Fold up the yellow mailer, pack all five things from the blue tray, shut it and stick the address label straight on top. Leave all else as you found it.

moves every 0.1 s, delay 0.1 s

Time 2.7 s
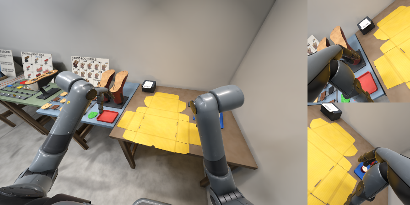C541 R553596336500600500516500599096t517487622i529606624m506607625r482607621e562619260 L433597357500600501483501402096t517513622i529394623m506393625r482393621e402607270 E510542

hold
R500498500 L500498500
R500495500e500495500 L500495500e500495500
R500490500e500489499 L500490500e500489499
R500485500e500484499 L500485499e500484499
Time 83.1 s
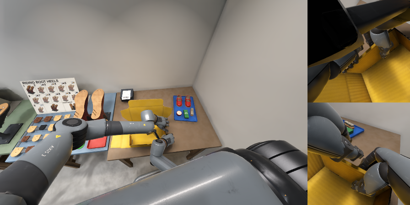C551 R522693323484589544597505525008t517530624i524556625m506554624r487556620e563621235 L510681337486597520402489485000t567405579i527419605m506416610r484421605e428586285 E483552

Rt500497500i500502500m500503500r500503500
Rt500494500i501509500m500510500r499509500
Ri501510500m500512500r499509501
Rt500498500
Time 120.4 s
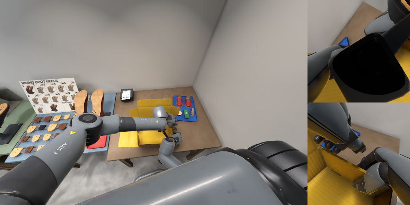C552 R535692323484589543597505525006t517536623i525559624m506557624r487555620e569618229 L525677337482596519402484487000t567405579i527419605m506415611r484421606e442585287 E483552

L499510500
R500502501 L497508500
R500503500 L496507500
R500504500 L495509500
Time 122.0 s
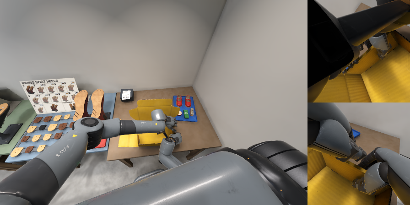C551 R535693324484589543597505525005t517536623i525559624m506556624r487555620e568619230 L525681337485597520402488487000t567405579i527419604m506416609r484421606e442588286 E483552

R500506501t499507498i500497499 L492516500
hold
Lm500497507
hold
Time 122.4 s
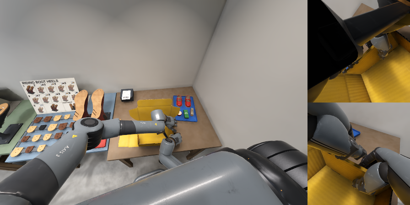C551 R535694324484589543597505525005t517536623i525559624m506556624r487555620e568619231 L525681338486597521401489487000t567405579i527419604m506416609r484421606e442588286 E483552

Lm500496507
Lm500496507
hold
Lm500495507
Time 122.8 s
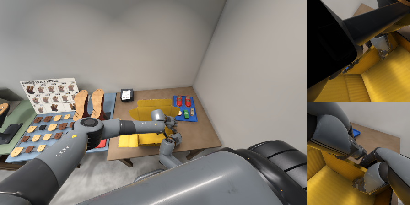C551 R535694324484589543597505525005t517536623i525559624m506556624r487555620e568619231 L525681337486597521401489487000t567405579i527419605m506416610r484421606e442588286 E483552

Rt498507498
R500503502t499503499i500499500m500498500 L491516500m500495508
Rt501500500i500501500m500501500 Lm500494508
Rt500499500r500501500 L491517500
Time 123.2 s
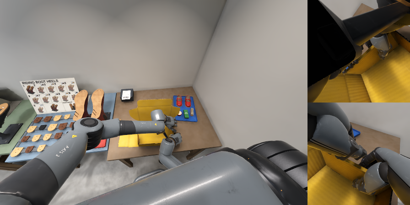C551 R535694324484589543597505525006t517535623i525559624m506556624r487555620e568619231 L525681337487597521401489487000t567405579i527419605m506416610r484421606e441588286 E483552

R500502502t500498500i500502500m500502500r500502500
Rt500498500i500502500m500502500r500503500 Li500501500
Rt500497500i500503500m500503500r500504500
Rt500493500i501507500m500509500r499510500 Lm500493507
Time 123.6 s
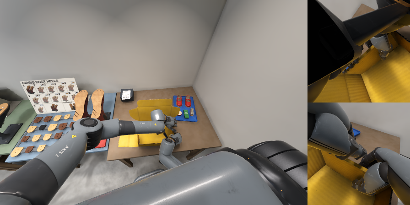C551 R535694323484589543597505525011t518533623i525562624m506559624r486557620e568619231 L525681337487597521401490487000t567405579i527419605m506416610r484421606e441588286 E483552

Ri500505500r499510501
Rt499495500
R501502504
Rm500501500 Lm500493507
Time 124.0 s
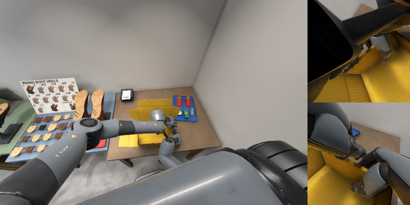C551 R535694324484589543597505525024t517526623i525567624m506567624r486568621e568619231 L525681337487597521401490487000t567405579i527419605m506416610r484421606e441588286 E483552

Ri500501500
hold
hold
L496507500
L499497501m500493507
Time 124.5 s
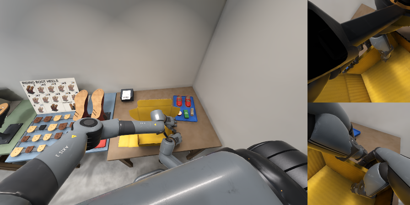C551 R535694324484589543597505525026t517526623i525568624m506568624r486568621e568619231 L525681337487597521401489487000t567405579i527419605m506415611r484421606e441588286 E483552

L498489501
L492484500m500493503
Rr500501500 L474484498m500500499
L454487497m500504496e457482501
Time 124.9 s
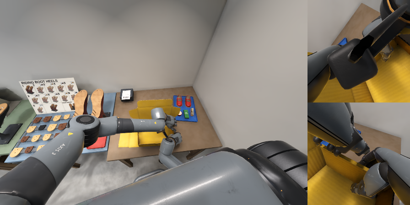C552 R535694323484589542597506525026t517526623i525568624m506568624r486567621e568619229 L521675336482597519402485487000t567405579i527419605m506408618r484421606e434584286 E483552

Rr500502500 L441483495m500505496
L438477491499498500500m500504496
L449480485496487499500m500503497
L462487479492475499500
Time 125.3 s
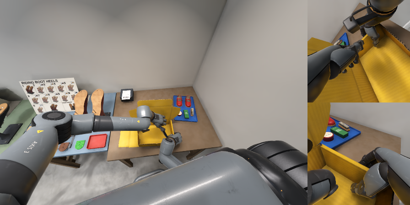C552 R535694323484589542597505525026t517526623i525568624m506568624r485568621e568619230 L500668334482596519402485486000t567405579i527419605m506413613r484421606e416577284 E483552

L470492477490470499500
L472493479491469498500
L473495483491469498500
L473497485491469498500
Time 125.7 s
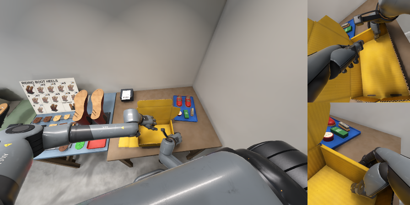C552 R535694323484589543597506525026t517526623i525568624m506568624r485569621e568619230 L485663324481598499415484449000t567405579i527419605m506415611r484421606e400580272 E483552

Rr500500501 L476500488494469499500e485509476
L480501490497469500500e489512477
L482502492499469500500e493515476
L484503492500469500500e496516477
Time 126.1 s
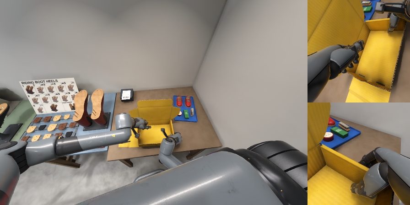C552 R535694323484589542597505525026t517526623i525568624m506568624r486568621e568619230 L475662318489598482448479417000t567405579i527419605m506415611r484421606e393584261 E483552

L484503492500468500500e499516480
Rr500501500 L485504493500468501500e501516482
L485504494500469501500e503515485
L485504495500469501500
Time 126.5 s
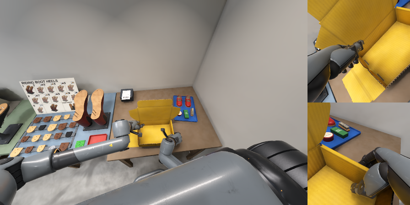C552 R535694323484589542597505525026t517526623i525568624m506568624r486568621e568619230 L468664315499598479493479403000t567405579i527419605m506415611r484421606e392591252 E483552

L483505497500468500500
L482506499500469500500
L480506500499469500500e507511491
L479507501499469500500e507510493
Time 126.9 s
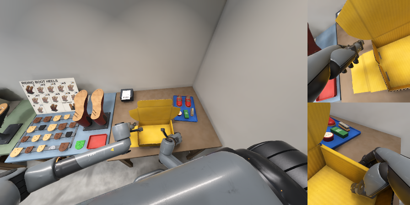C552 R535694323484589542597505525026t517526623i525568624m506568624r486568621e568619230 L460666313510598481544479413000t567405579i527419605m506415611r484421606e395599244 E483552

L478508503499468500500e508511494
L478509505500468500500e509512495
L477510506500468500500e510511496
L475510507499469500500
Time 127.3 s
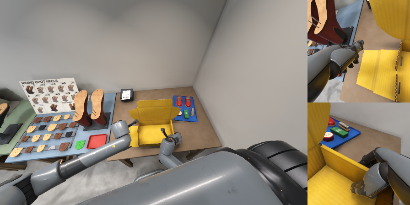C552 R535694323484589542597505525026t517526623i525568624m506568624r486568621e568619230 L450669315519597488580477444000t567405579i527419605m506415611r484421606e399603242 E483552

L475510509499469500500
L477511509499471500500
L485507506500482500500
L495502502500494500500
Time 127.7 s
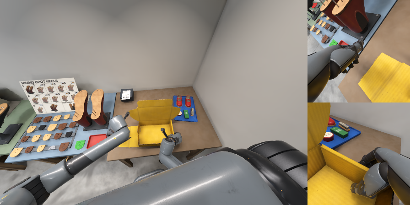C552 R535694323484589542597505525026t517526623i525568624m506568624r486568621e568619230 L441673319524597495595476481000t567405579i527419605m506415611r484421606e403607242 E483552

hold
hold
R500500500t500496500i500504500m500504500r500505500
R500499500t500490500i501509500m500509500r499511500
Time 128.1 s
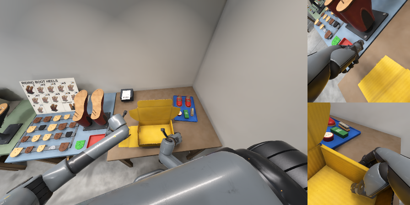C552 R535694323484589542597505525027t517525623i526569624m506569624r485569621e568619230 L439674319524597496596476486000t567405579i527419605m506415611r484421606e404607242 E483552

R500494499t500487500i501512500m500512500r499513500
R500488499r499513500
R501481498t500495500r500505500 L500500500
R500473496r500501500
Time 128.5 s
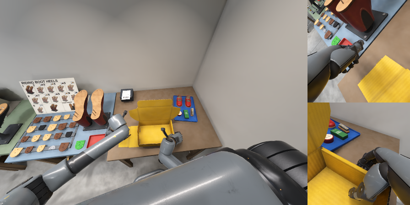C552 R535689323484589542597506525051t517513623i527580624m506580624r484584621e569618227 L439674319524597496596476486000t567405579i527419605m506415611r484421606e404607242 E483552

R500465493r500498500e507493487
R499461492500498499500r500498500e509492488
R494469497496487497500e513494496
R487480502491476495500e517498507
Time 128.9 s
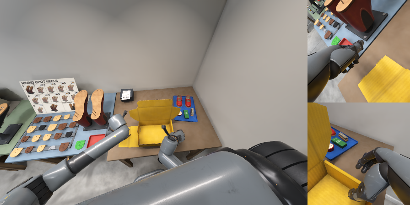C552 R535676320483590541596505529052t516512623i527581624m506581624r484582621e571616223 L439674319524597496596476486000t567405579i527419605m506415611r484421606e404607242 E483552

R484486505489472494500e519500515
R485489505488471494500e519500518
R486491505488471493500e518499521
R488493504489471493500e518499524
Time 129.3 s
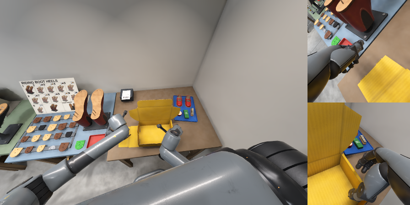C552 R527669321480597514572505569052t516512623i527581624m506581624r484582621e581615231 L439674319524597496596476486000t567405579i527419605m506415611r484421606e403607242 E483552

R489495504489470494500
R491496504488470494500
R493497504488471494500
R495499503489471494500
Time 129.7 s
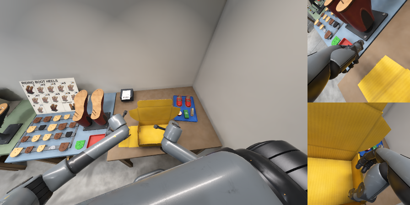C552 R524668322488599492541512590052t516512623i527581624m506581624r484582621e586614240 L439674319524597496596476486000t567405579i527419605m506415611r484421606e403607242 E483552

R497501502493470496500e521489526
R498502502497469498500
R500506501499468499500
R501509500500468500500
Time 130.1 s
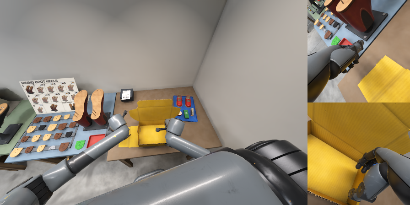C552 R523669322502598481491519598052t516512623i527581624m506581624r484581621e597608253 L439674319524597496596476486000t567405579i527419605m506415611r484421606e404607242 E483552

R501512500500468501500
R501513501500470501500
R502509501500482501500
hold
